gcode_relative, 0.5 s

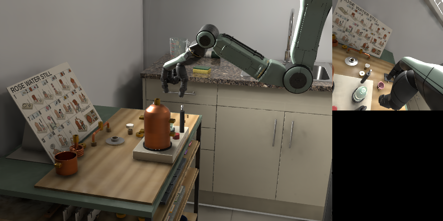R 560 -24 1053, 5 -1 -100, 90 -43 5, 33, tips 19 20 148, 19 92 150, 8 53 89, -13 49 80. Base. Camera 222 1445 1504, 23 -91 -33, -97 -24 1

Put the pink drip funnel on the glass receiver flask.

G91 G1 X53.5 Y-55.3 Z-74.5 A0.3 B0.7 C0.1 S35.3
